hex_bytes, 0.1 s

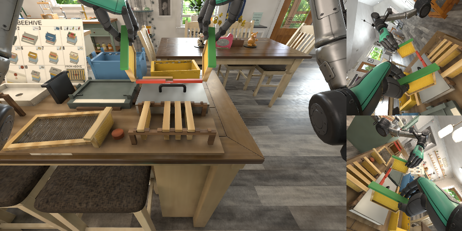R 109 76 449, -16 93 34, -98 -17 1, 15, tips 15 30 124, 21 60 126, 4 60 125, -12 60 122, -28 56 109. L -134 91 444, 14 91 38, -99 17 -4, 0, tips 15 -39 123, 21 -53 124, 5 -53 125, -12 -52 120, -27 -52 110. Base. Head 0 30. Camera 1258, 0 64 76, 100 0 0

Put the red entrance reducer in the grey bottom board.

7C97DC859800800800FFF8008008008008008008008008008008008008008008007CC7F9863800800800FF9800800800800800800800800800800800800800800800800800800800800
